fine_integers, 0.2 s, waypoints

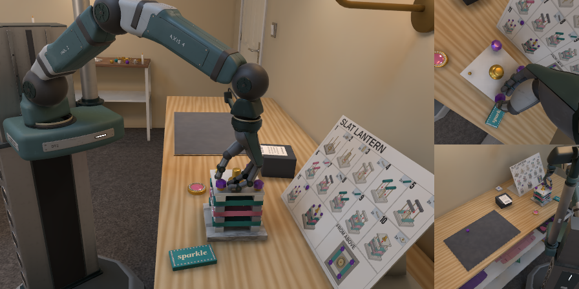R 590 210 161, -36 -49 -80, 47 64 -60, 22, tips 15 28 124, 21 65 126, 4 65 125. Base. Camera 1082 -292 545, -67 63 -39, 67 74 5
59000,21029,16077,-8708,-26656,8934,2191,1458,2835,12436,2139,6533,12584,351,6518,12495,0,0,0

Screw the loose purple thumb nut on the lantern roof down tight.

58651,21087,16046,-5270,-28228,9472,2195,1423,2878,12437,2127,6471,12577,354,6525,12492,-11,0,3
